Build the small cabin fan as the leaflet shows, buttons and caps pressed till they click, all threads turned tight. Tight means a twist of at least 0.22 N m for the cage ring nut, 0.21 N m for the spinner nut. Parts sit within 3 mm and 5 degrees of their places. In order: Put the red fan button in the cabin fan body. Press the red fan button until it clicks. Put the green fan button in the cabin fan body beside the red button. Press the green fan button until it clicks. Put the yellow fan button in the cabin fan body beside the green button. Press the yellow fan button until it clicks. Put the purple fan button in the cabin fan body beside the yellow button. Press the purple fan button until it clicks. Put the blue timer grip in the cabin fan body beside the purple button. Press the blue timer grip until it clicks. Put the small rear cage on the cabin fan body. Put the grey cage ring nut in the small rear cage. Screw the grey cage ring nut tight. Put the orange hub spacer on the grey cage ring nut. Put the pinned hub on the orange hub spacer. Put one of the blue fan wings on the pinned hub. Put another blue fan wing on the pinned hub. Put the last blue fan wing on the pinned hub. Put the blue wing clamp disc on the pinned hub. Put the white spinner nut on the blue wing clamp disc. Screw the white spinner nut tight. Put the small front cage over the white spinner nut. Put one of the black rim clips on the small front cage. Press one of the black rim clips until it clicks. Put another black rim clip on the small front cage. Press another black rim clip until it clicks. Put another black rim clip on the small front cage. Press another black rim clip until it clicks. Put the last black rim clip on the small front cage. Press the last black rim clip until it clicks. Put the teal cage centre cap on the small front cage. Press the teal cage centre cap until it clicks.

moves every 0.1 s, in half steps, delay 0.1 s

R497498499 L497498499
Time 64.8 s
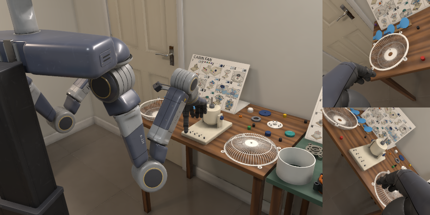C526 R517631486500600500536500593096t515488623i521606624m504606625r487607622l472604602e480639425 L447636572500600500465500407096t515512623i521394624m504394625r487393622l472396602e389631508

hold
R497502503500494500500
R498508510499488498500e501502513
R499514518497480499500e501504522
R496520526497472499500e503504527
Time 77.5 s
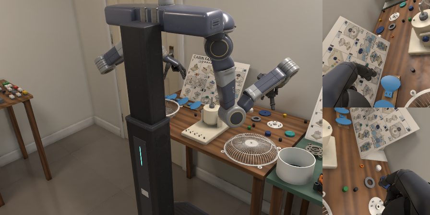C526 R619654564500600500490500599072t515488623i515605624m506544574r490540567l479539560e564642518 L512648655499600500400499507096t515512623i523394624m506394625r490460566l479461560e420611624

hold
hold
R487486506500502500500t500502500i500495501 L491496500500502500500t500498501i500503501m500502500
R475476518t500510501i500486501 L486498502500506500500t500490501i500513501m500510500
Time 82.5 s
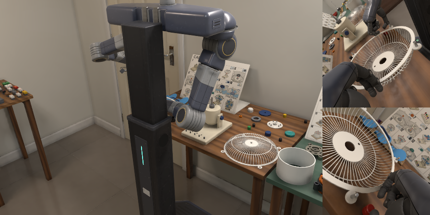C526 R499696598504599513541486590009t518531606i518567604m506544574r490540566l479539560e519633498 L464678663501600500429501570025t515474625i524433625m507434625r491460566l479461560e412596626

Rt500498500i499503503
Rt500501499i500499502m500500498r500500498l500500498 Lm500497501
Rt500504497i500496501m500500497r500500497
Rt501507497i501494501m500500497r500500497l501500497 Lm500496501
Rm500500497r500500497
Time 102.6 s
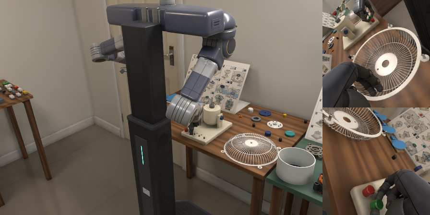C526 R526695574500600507508493599005t517532606i519560608m506544563r490542556l478542551e510613476 L464679663500600500429500571026t515474625i524433625m506433625r491460566l479461560e412596626

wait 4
Rt501504498i501495498
Rt500500499i500499500
Rt500498500i500501500
Rt500497500i500503500
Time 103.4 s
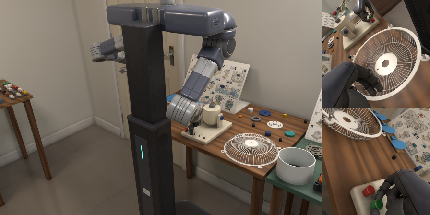C526 R526695574500600507508493599005t518532606i518560609m506544563r490542556l478542551e510613476 L464679663500600500429500571026t515474625i524433625m506433625r491460566l479461560e412596626

Rt500496500i500504499
Rt499493501i499508499m500499503r500499502l500499501
Rt500496500i499506499m500500506r500497503l501498505
Rt500498500m500499507r500499506l500499504
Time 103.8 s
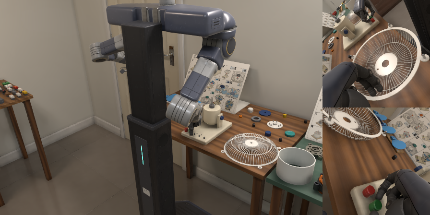C526 R526695574500600507508493599016t517525607i518568608m506544566r490541558l478540552e510613476 L464679663500600500429500571026t515474625i524433625m506433625r491460566l479461560e412596626

Rm500500506l501498504
Rm500500505r500500503l501499504
R499494498r500500502l501499504
R499484498m500500502r500500502
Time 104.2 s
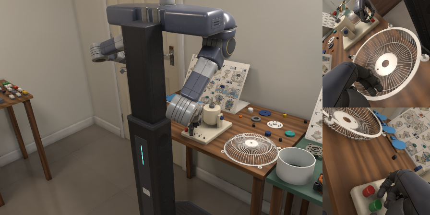C526 R526695574500600507508493599016t517525607i518569607m506544573r490540563l479539557e509613476 L464679663500600500429500571026t515474625i524433625m506433625r491460566l479461560e412596626

R501480502r500500502
R501482506r500500502
R502486514r500500502
R503494527
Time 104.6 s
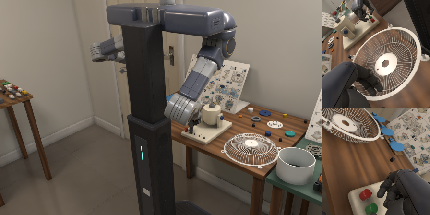C526 R526691575500600507508493599016t517525607i518569607m506543574r490540565l479539559e508612476 L464679663500600500429500571026t515474625i524433625m506433625r491460566l479461560e412596626

R501504526
R501514513
R501516502
R500518496
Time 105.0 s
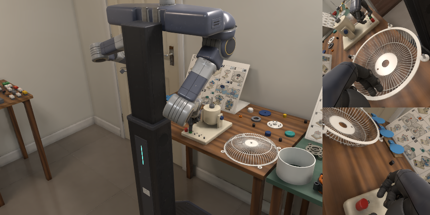C526 R526692579500600507508493599016t517525606i518569607m506543574r490540566l479539559e507615480 L464679664500600500429500571026t515474625i524433625m506433625r491460566l479461560e412596626

R500522496
R501522497
R502522499
hold
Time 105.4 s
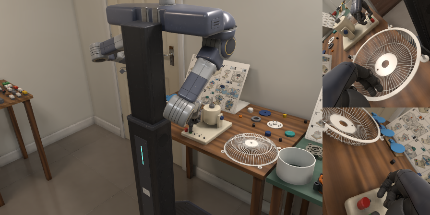C526 R526693579500600507508493599014t517527603i518569607m506543574r490540566l479539559e507616480 L463678663500600500429500570026t515474625i524433625m506433625r491460566l479461560e412596626

hold
R502500499t501497505
R502474499502502499500
R505442496502516499500t500496505
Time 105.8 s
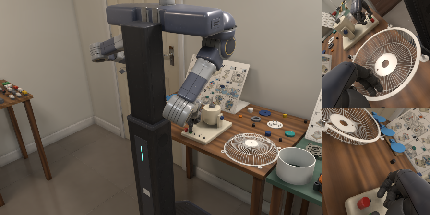C526 R526691579501600506508494599016t517525607i518569607m506543574r490540566l479539559e506614480 L464679663500600500429500571026t515474625i524433625m506433625r491460566l479461560e412596626

R512420488503532501500t500500501
R538414483502542499500t500501499e422410526
R569420483500548500500e448438525
R595440487500548500500e483490521
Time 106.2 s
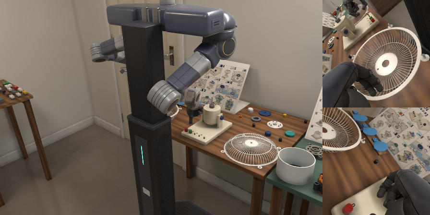C526 R532675577502600506533493594016t517525607i518569607m506543574r490540566l479539559e491598484 L463678663500600500429500571026t515474625i524433625m506433625r491460566l479461560e412596626

R610460493500548500500e507536521
R617476503500546500500e513564540
R618486509500544500500e526584554
R616494515500544500500e546598560
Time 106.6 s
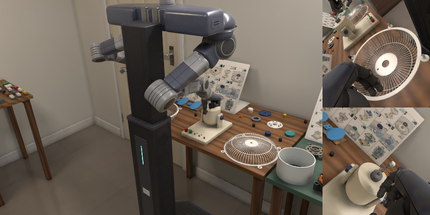C526 R556667577504600505564493577016t517525607i518569607m506543574r490540566l479539559e494610492 L464678663500600500429500571026t515474625i524433625m506433625r491460566l479461560e412596626

R615500519499542498500e563600564
R615506524499538498500e575594572
R615508528500536500500e582584577
R614512531500536500500
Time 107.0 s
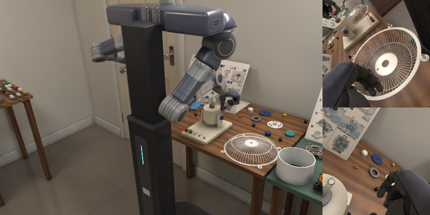C526 R581667582506600503584493553016t517525607i518569607m506543574r490540566l479539559e510631508 L464679663500600500429500570026t515474625i524433625m506433625r491460566l479461560e412596626

R612514531502534499500
R610516530502532499500
R608516531500530500500
R609518533500528500500
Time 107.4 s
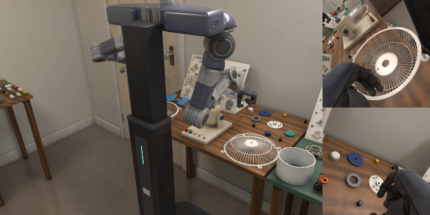C526 R608671591506600501596494528016t517525607i518569607m506543574r490540566l479539559e541643517 L464679664500600500429500571026t515474625i524433625m506433625r491460566l479461560e412596626

R610520532501526497500
R610520537501526497500
R609520539502524499500
R606522538502522499500
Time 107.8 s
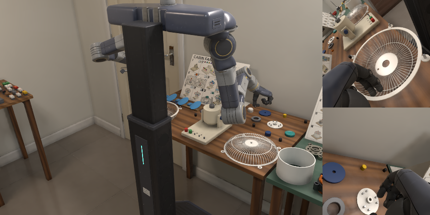C526 R629676598507600500599493510016t517525607i518569607m506543574r490540566l479539559e576639523 L464678663500600500429500571026t515474625i524433625m506433625r491460566l479461560e412596626

R603526535502520499500
R595528532502518499500
R586528528502514499500
R571528521502510499500
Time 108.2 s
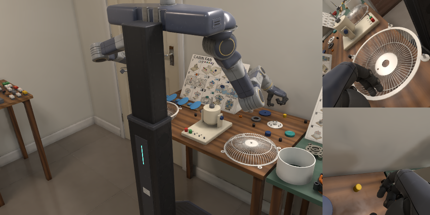C526 R651682606507600499600493495016t517525607i518569607m506543574r490540566l479539559e591629536 L464679664500600500429500571026t515474625i524433625m506433625r491460566l479461560e412596626

R557530514502508499500
R536530508502506499500
R521526504
R509516500501502497500
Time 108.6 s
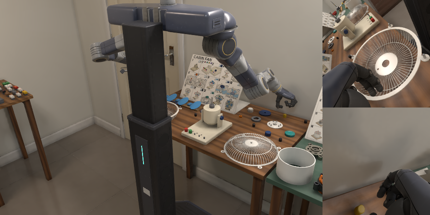C526 R662689610506600499599493489016t517525607i518569607m506543574r490540566l479539559e595624545 L464679664500600500429500571026t515474625i524433625m506433625r491460566l479461560e412596626

R501506497
hold
hold
hold
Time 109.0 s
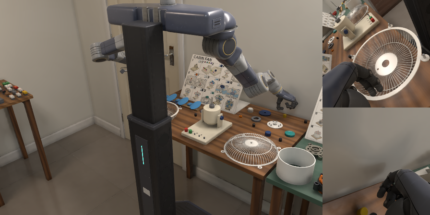C526 R663690610507600499599493488016t517525607i518569607m506543574r490540566l479539559e595623546 L464679663500600500429500571026t515474625i524433625m506433625r491460566l479461560e412596626

hold
R497514499
R496528500501500502500
R496534500
R497534499
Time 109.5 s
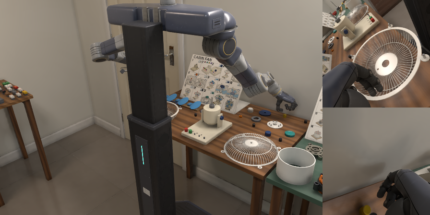C526 R662695610507600499599493488016t517525607i518569607m506543574r490540566l479539559e594623548 L464679664500600500429500571026t515474625i524433625m506433625r491460566l479461560e412596626

R499530498
R498524496t500504499i500496500
R498516496t500505499
R499508498i500496501
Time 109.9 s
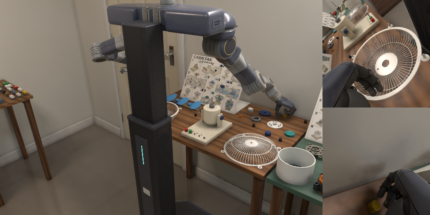C526 R662701610507600499599493488013t517527606i518567607m506543574r490540566l479539559e593622551 L464679664500600500429500571026t515474625i524433625m506433625r491460566l479461560e412596626

Ri500496500
Rt500501500i500495500
R500498496t500502500i501495500
Rt500503500i501495500
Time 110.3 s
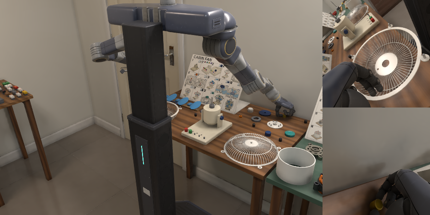C526 R662701611507600499599493488007t517530606i518562608m506543574r490540566l479539559e593622552 L464679664500600500429500571026t515474625i524433625m506433625r491460566l479461560e412596626

Rt500500499i500499499
Rt500503498i500496497m500500499r500500498l500501499
Rt501507497i501493496m500500497r500500497l500500497
Rt501508497i501492496r500500497l501500497
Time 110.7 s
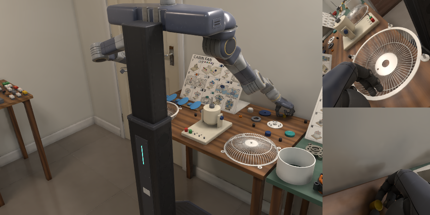C526 R662701610507600499599493488005t517531606i518560607m506544573r490540565l479539559e593622551 L464679664500600500429500571026t515474625i524433625m506433625r491460566l479461560e412596626

Rt501509497i502491496m500500497r500500497l501501497
Ri502490496m500500497r500500497l501501498
Rt500507497i501491496m500500497r500500497l500500498
Rt500504498i501494497m500500497r500500497l500500498
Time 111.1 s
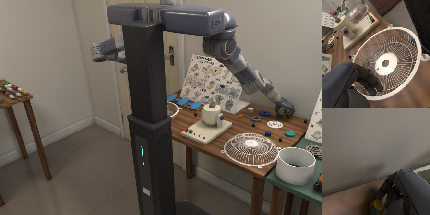C526 R662701611507600499599493488005t518532606i518560608m507544569r490540561l479540555e593622551 L464679664500600500429500571026t515474625i524433625m506433625r491460566l479461560e412596626

Ri501495498m500500497l500500498
Rt500503499m500500497r500501498l500501498
R500498496t500503498m500500497
Rm500501498r500501499l500501499
